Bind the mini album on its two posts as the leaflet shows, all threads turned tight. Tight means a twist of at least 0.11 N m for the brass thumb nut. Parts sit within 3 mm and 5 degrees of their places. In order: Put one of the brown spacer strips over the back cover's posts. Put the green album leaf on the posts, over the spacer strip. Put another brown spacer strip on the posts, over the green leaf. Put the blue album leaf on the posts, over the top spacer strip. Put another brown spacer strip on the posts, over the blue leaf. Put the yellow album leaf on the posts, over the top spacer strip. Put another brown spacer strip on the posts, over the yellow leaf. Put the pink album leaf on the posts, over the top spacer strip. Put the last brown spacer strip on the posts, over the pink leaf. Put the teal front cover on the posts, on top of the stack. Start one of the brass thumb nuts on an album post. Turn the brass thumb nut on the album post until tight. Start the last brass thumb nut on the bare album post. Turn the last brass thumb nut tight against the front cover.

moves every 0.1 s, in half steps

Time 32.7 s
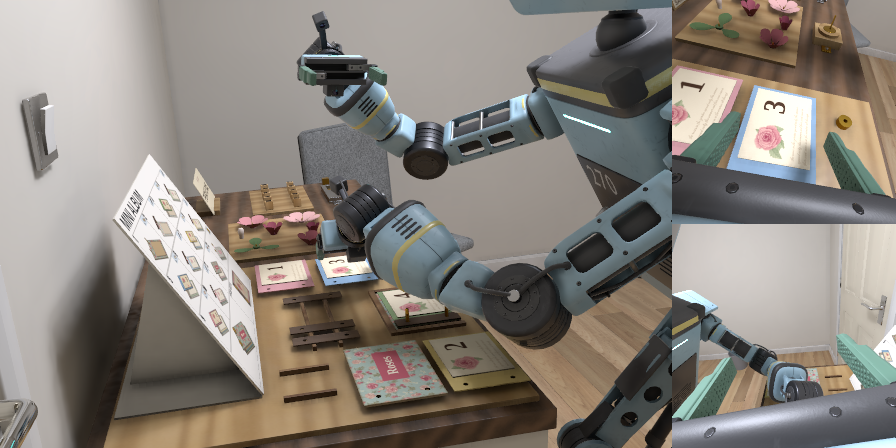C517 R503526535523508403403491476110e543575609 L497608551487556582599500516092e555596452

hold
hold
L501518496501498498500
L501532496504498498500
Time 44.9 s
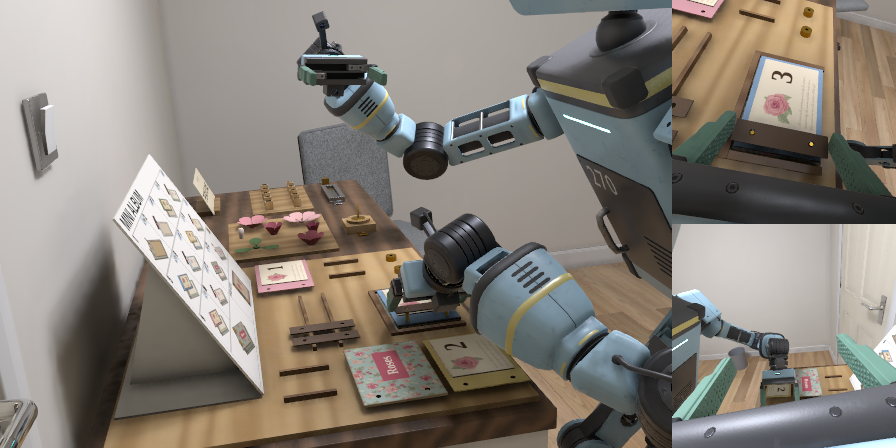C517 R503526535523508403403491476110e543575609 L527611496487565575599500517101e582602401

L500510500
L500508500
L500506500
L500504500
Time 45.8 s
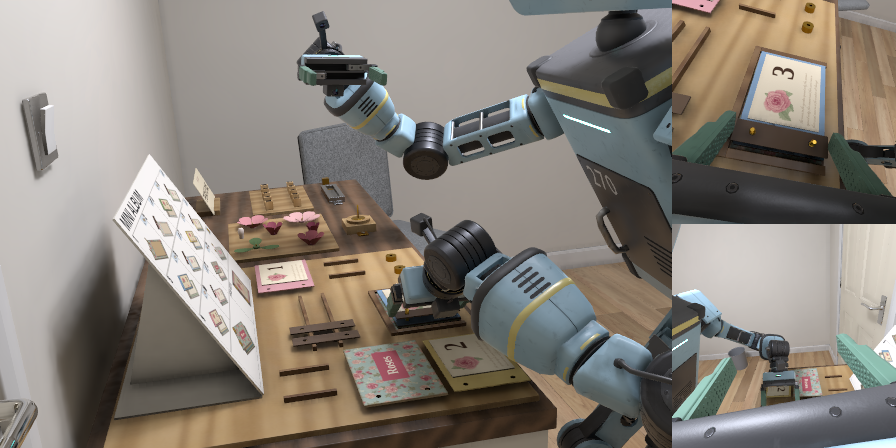C517 R503526535523508403403491476110e543575609 L527614496487565575599500517101e583603401

L500512500
L500510500500500500510
hold
hold
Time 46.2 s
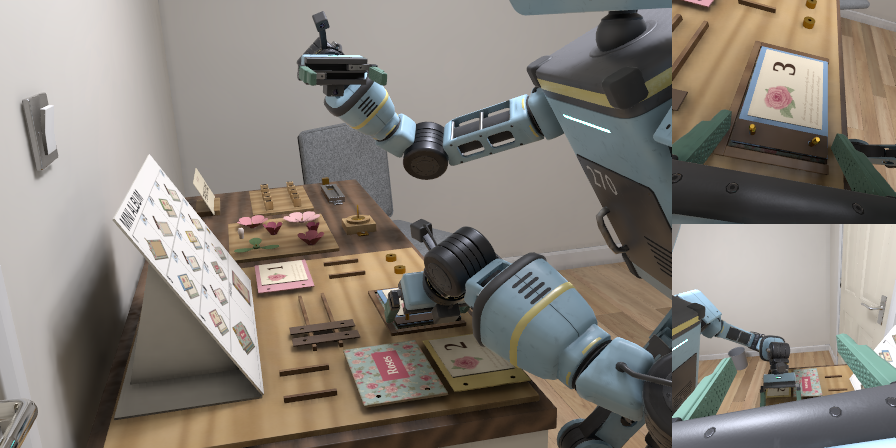C517 R503526535523508403403491476110e543575609 L527616496487565575599500517110e584603401

hold
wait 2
R511524475506500499500 L500488500
R523548451512502502500 L500472500
R528564435514502502500 L498454493502498501500
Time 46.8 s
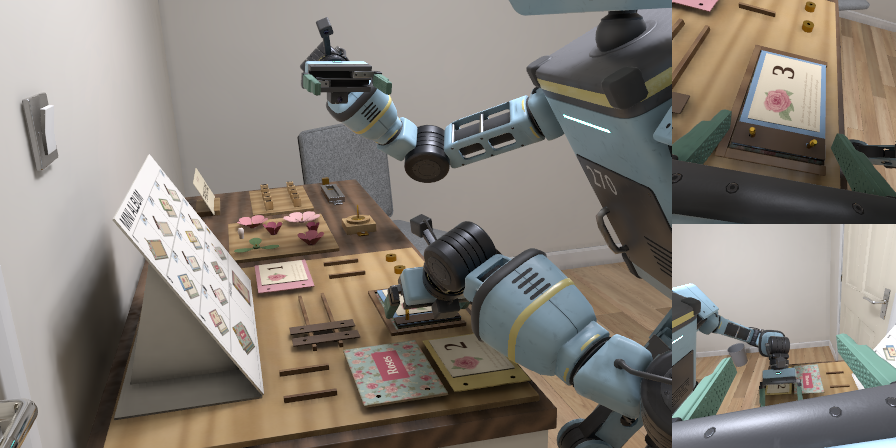C517 R506531530523513403403491476110e544577609 L527613496487565575599500517110e583603401

R532572430517502501500 L493442484502492501500
R534576424520502501500 L482440462502482501500
R534574424519504503482 L471444442502472501500
R534574424517504501500 L467448431502466501500
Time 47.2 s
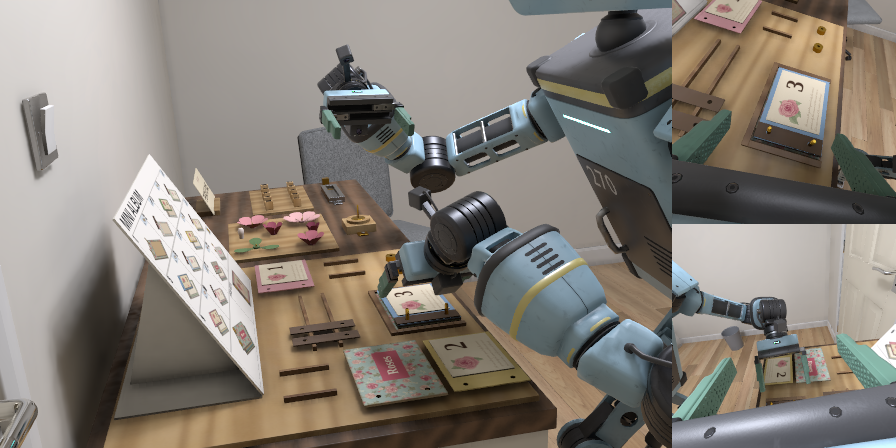C517 R513548513520526406403493477110e545582606 L524600488477564574596501529110e582598395

R533574426518502500500 L466450428503464503500e523480467
R533574426520502501500 L466450428503464503500
R533574426519504503500 L468452426503466503500
R535574427519504503500 L468450426503466503500
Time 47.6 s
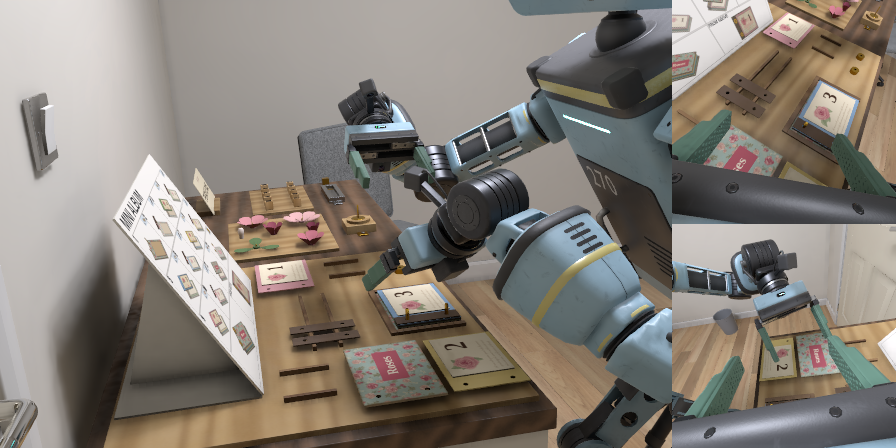C517 R520564497518539410402496479092e545586601 L516589472457562566584501554110e587592388

R535574427519502503500 L469450428502466501500
R533574426517502501500 L466450425502464501500
R533574426517502501500 L466452425503464503500
R533574426520504501500 L469452425503464503500
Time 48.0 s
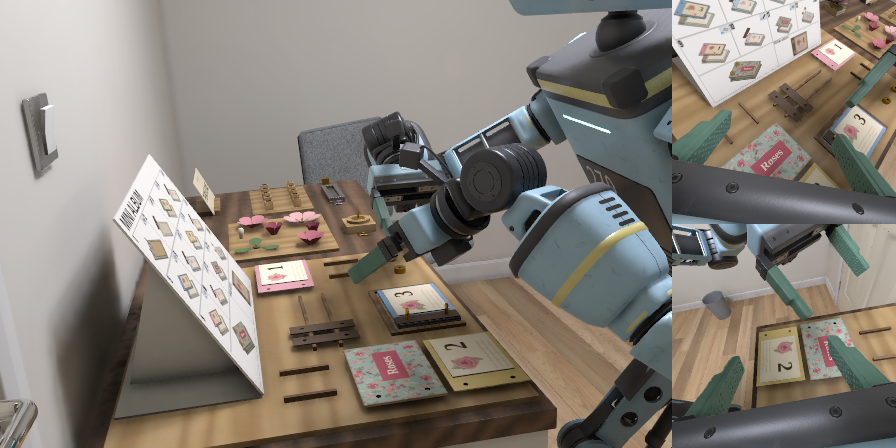C517 R528581480516551416402498480092e543589591 L509579456440560553567501574110e590586382

R533572429519504503500 L469450425502466501500
R533572429519504503500 L470450423502466501500
R533572429517504501500 L471452426503466503500
R531568432517502501500 L472454430502468501500
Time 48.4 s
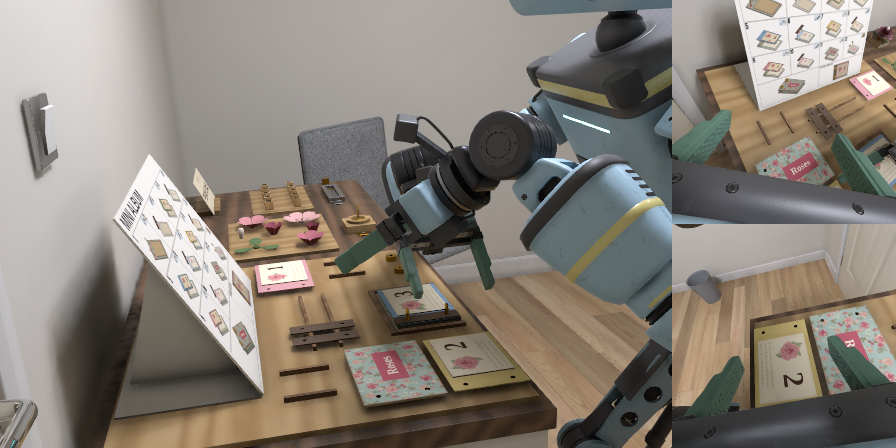C517 R535597464513563423402499482092e543591577 L503568439428558537546500589110e590580379

R527562439517502501500 L476460438502472501500
R523550451514502502500 L481468451500476503500
R518536463509502502500 L487476463500482503500
R508518481 L493486481
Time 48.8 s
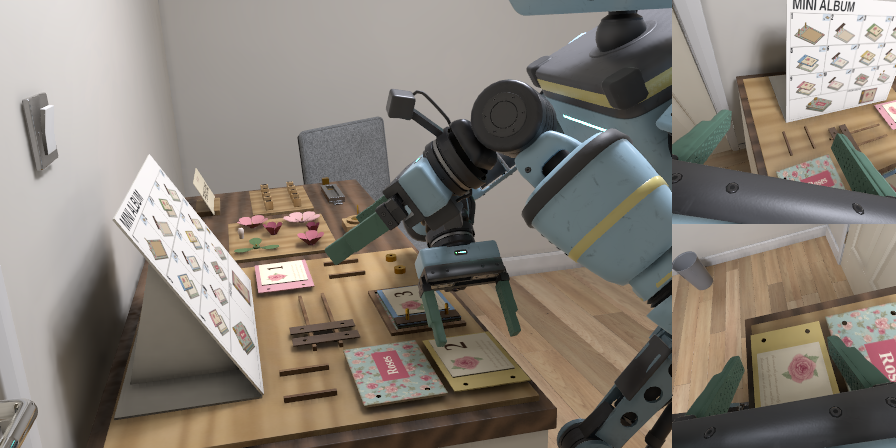C517 R540608453512570430401500484092e544592565 L499561428422557524529500596110e589577378

R502506494 L498494493500498500500
L500500500
hold
hold
hold
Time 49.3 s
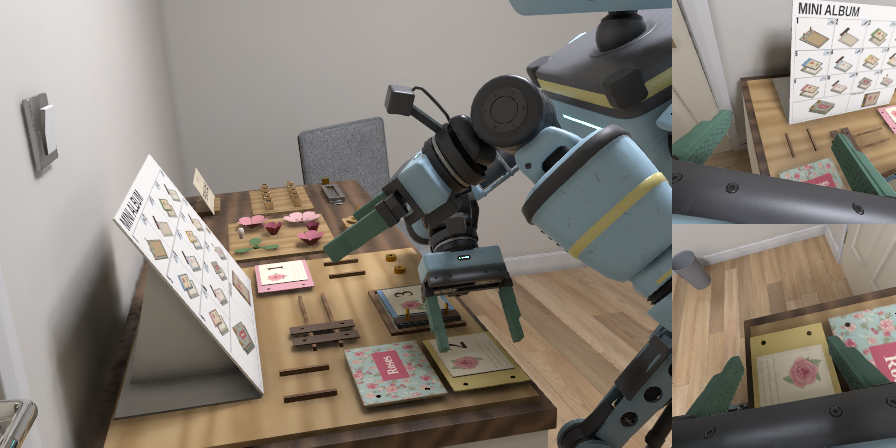C517 R540609452511570430401500484092e544592564 L498560427421557523528500596110e589576378

R497516500501500498500
R497530500
R497530500
R499522502
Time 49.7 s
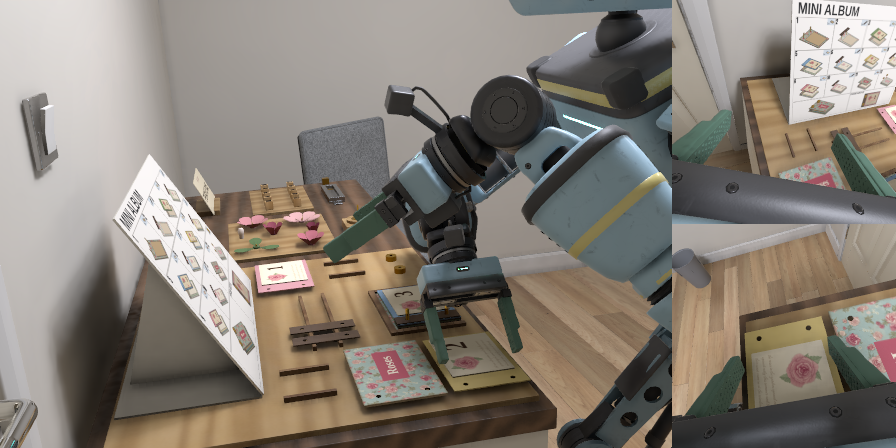C517 R540613452512571430401500484092e545594565 L498560427421557523528500596110e589576378

R500514500
R500508500
R500504500
R500502500
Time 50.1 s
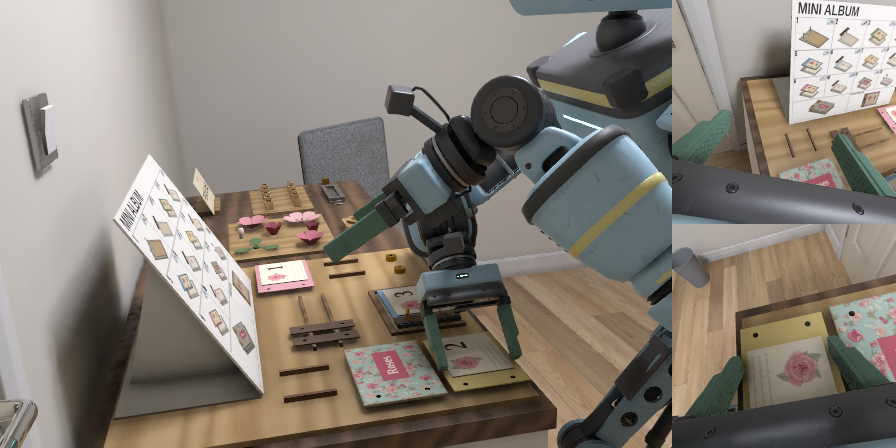C517 R540615452512571430401500484092e546594565 L498560427421557523528500596110e589576378

R500502500500500500492
hold
hold
R500502500500500500492
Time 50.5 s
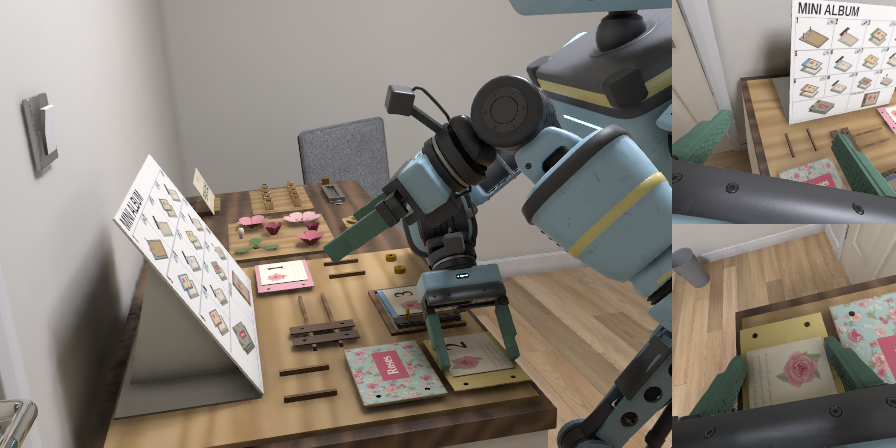C517 R540615452512571430401500484086e546595565 L498560427421557523528500596110e589576378

hold
hold
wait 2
R500488500
R499476502
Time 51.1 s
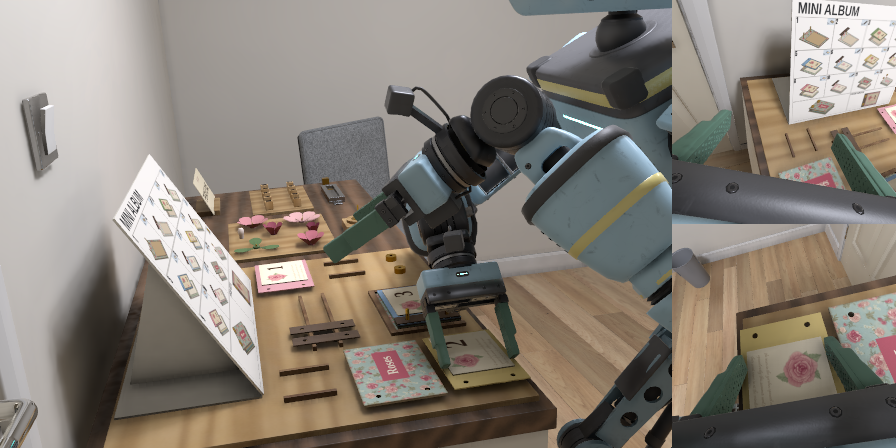C517 R539614452511571430401500484085e546594565 L498560427421557523528500596110e589576378

R496462515
R492458535
R483472564
R477492587
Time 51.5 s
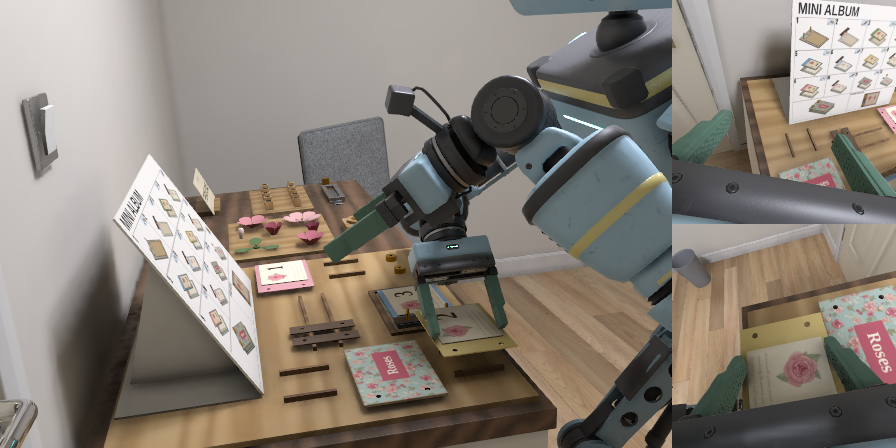C517 R537607463511571430401500484085e543592572 L498560427421557523528500596110e589576378

R475500599
R475500599
R475502596501498498500
R473502598
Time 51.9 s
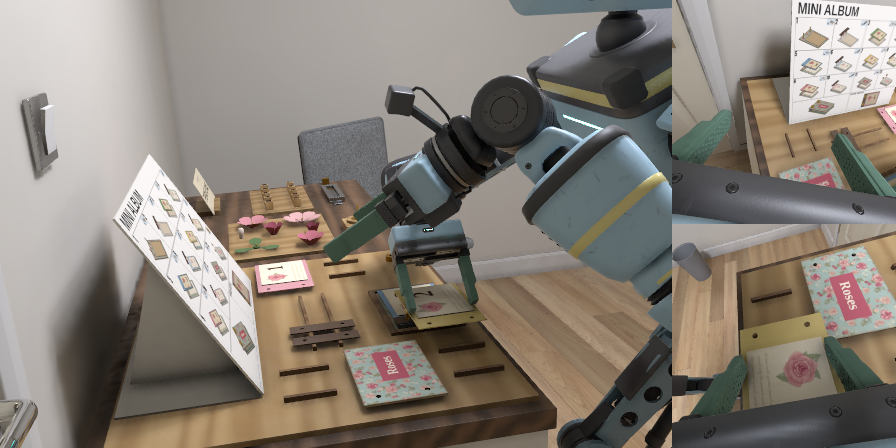C517 R531607484512571430401500483085e545592591 L498560427421557523528500596110e589576378

R475502599
R476502594
R479500584
R482500568
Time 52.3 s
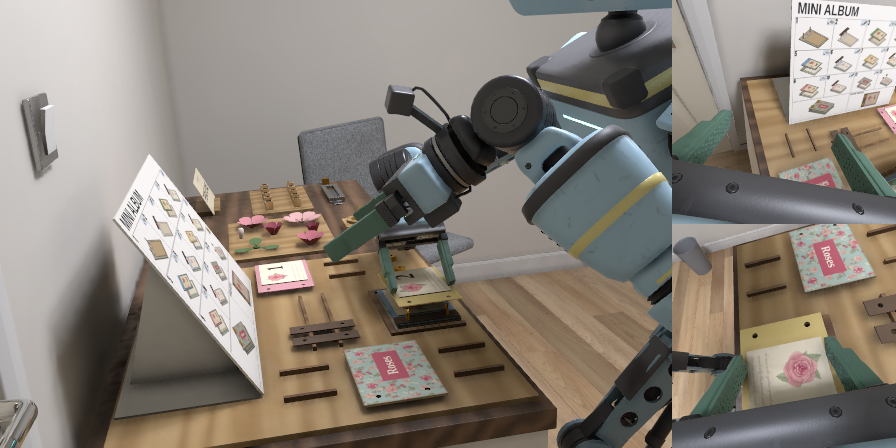C517 R526607504512571430401500483085e551590608 L498560427421557523528500596110e589576378

R486500551
R490500534
R496500517
hold
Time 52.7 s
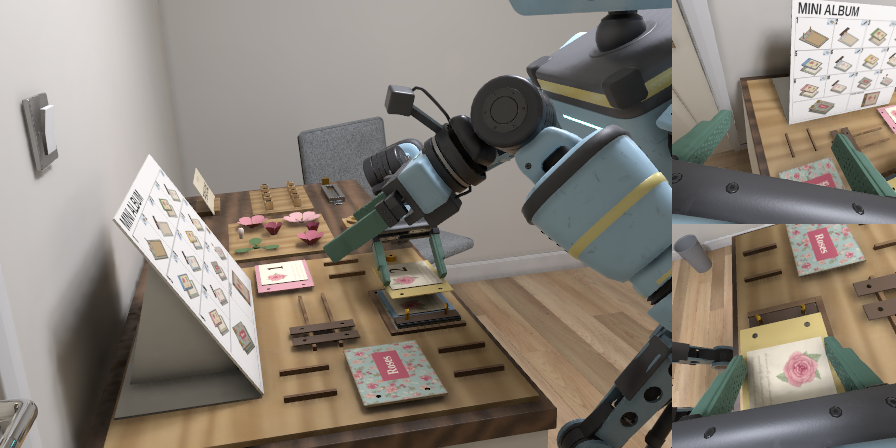C517 R525607510512571430401500483085e554588615 L498560427421557523528500596110e589576378

hold
hold
R501502480
R505504463
R506506458502502501500
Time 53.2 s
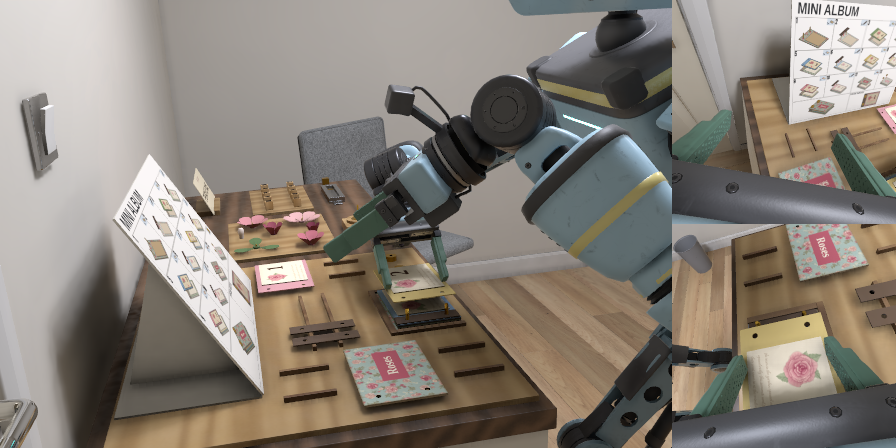C517 R525608506512571430401500483085e552589611 L498560428421557523528500596110e589576378

R504504467
R501504483
R501508496
R500510500
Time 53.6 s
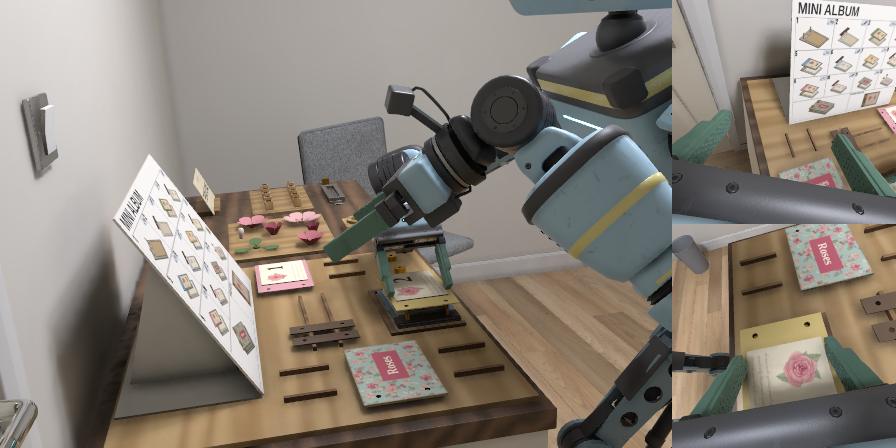C517 R526609502511571431401500484085e551590608 L498560427421557523528500596110e589576378

R500510500
R500510500
R500508500
R500508500
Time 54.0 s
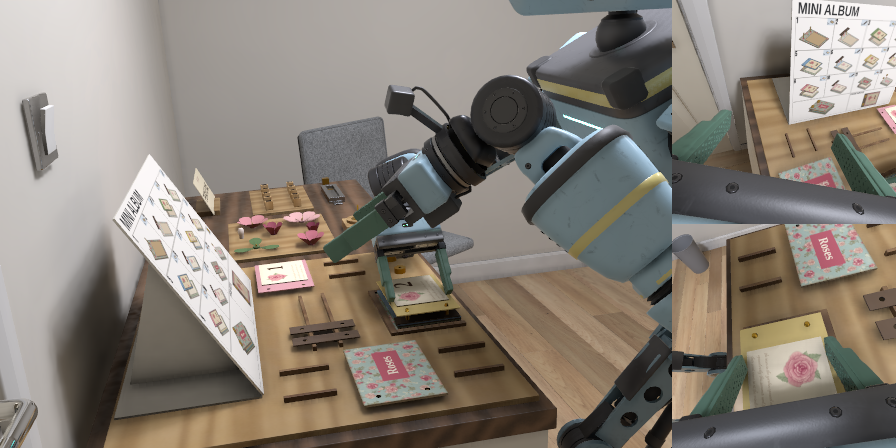C517 R526611502511571431401500484085e551591608 L498560427421557523528500596110e589576378

R500506500
R500504500
hold
hold
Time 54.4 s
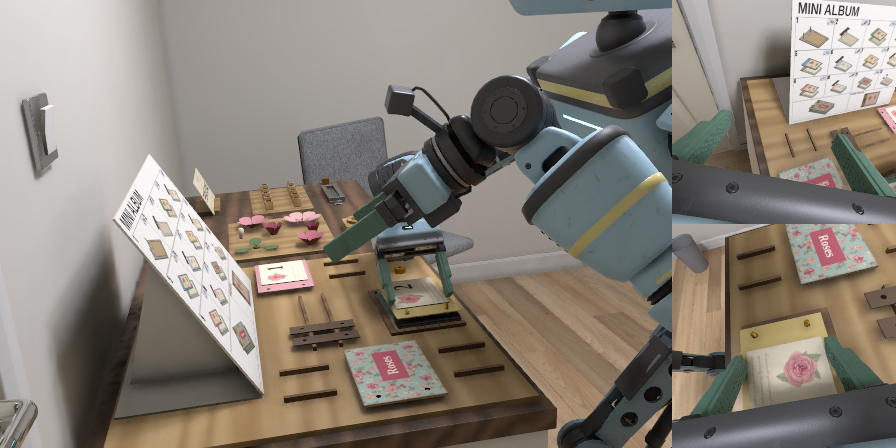C517 R526612502511571431401500484085e552591608 L498560427421557523528500596110e589576378

hold
R500502500
R500506500
R500510500
R500508500500500500510
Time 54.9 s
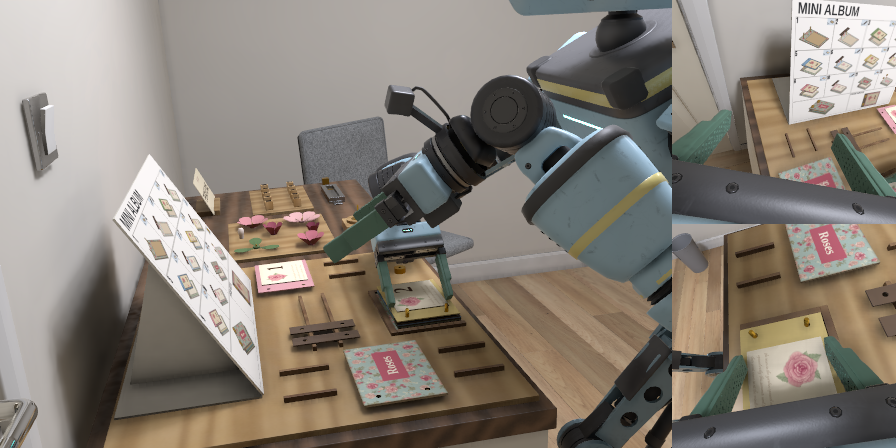C517 R526614502511571431401500484085e552592608 L498560427421557523528500596110e589576378

R502504501500500500507
hold
R500500500
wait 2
R500488500
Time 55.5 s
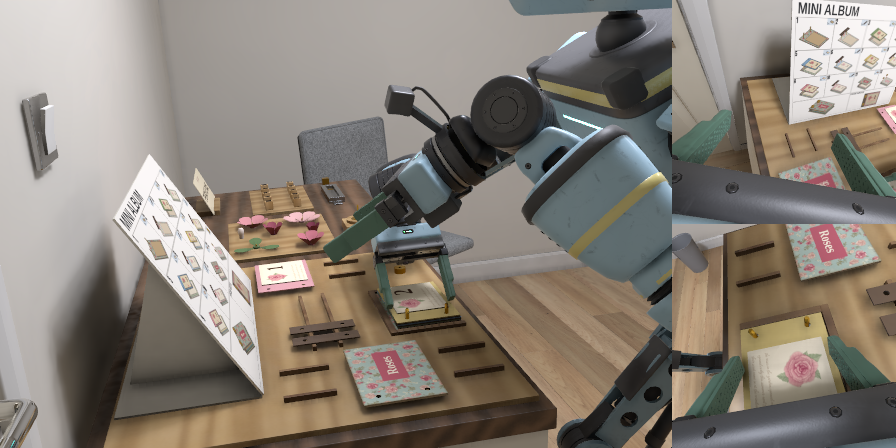C517 R526614502511571431401500484092e552592608 L498560427421557523528500596110e589576378

R496474499
R480468493
R458470488500500500518
R433484481
